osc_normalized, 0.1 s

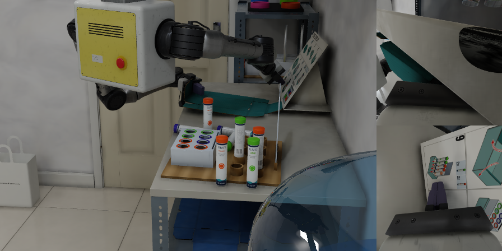R 802 -192 921, 73 -22 -64, 44 -57 70, 0. L 497 34 908, -23 -96 -15, 97 -23 0, 0. Base. Camera -1293 -1208 1528, 76 56 -34, 59 -81 0

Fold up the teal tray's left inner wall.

[-0.014, 0.019, 0.019, 0.001, 0.006, -0.006, 0.89, 0.007, 0.005, 0.002, -0.004, 0.008, -0.007, 1.00, 0.000, 0.000, 0.000]
